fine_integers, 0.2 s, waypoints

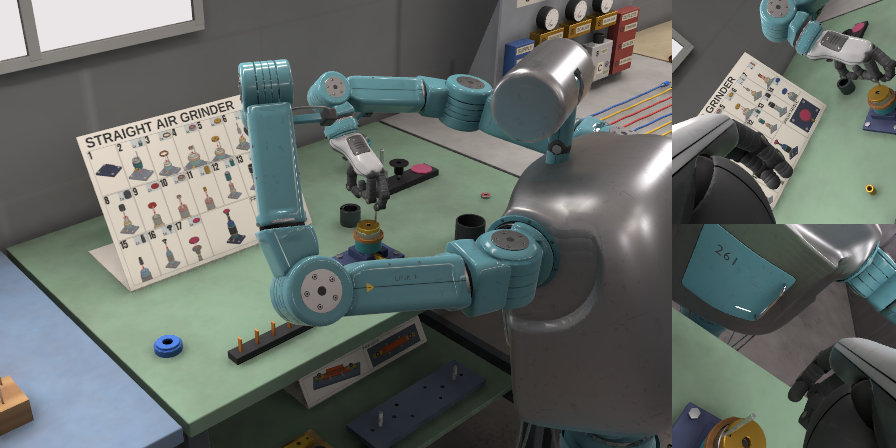R 504 41 126, -2 -1 -100, -91 42 2, 33, tips 16 13 109, 15 80 111, 6 43 73. L 491 328 291, 0 -1 -100, -71 71 0, 56, tips 15 -12 124, 21 -82 125, 4 -83 125. Base. Camera -268 1244 861, 51 -72 -48, -82 -57 -1
50447,4093,12575,16794,-26231,-34,3328,1556,1340,10919,1544,7999,11061,639,4336,7334,49073,32840,29098,12008,-28998,73,5571,1539,-1172,12435,2103,-8225,12521,423,-8260,12539,0,0,0

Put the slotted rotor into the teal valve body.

50398,4064,12827,16785,-26222,-31,3359,1522,1289,10924,1538,8015,11064,640,4375,7413,49061,32824,29100,12006,-29001,77,5594,1554,-1146,12434,2099,-8246,12521,425,-8279,12486,0,5,2
